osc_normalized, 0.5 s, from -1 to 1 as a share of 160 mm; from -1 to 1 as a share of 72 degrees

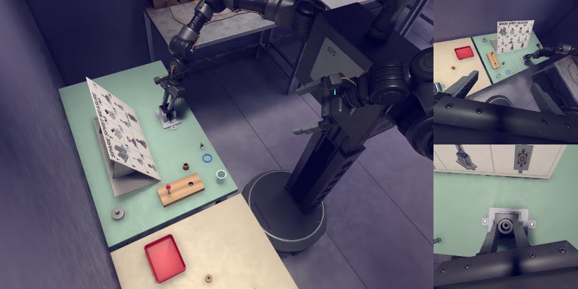R 548 -471 88, 37 9 -92, 26 -97 0, 29. L 387 107 578, 46 -51 -73, -61 -78 16, 110. Base. Camera 846 451 1162, -31 -48 -82, -88 46 6

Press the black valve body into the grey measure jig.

[0.001, 0.001, -0.008, 0.000, 0.000, 0.000, 0.99, 0.000, 0.000, 0.000, 0.000, 0.000, 0.000, -1.00, 0.000, 0.000, 0.000]
